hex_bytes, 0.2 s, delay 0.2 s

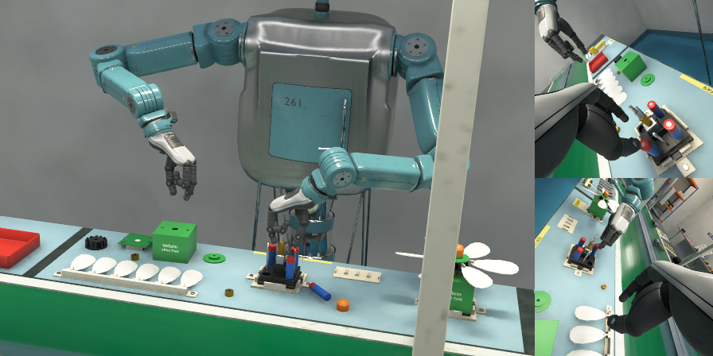R -171 608 1729, 0 100 0, 75 0 -66, 16, tips 15 25 124, 15 68 126, 6 44 74. L 72 692 1678, -1 100 7, 97 3 -25, 20, tips 15 -23 124, 15 -73 127, 6 -44 74. Base. Camera 810, 1 31 95, 100 -5 0

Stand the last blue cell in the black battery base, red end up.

800800800800800800D758008008008008008008008008007BE91288C7FC7BD50BCCD8007F27FD800800800800800800800800800
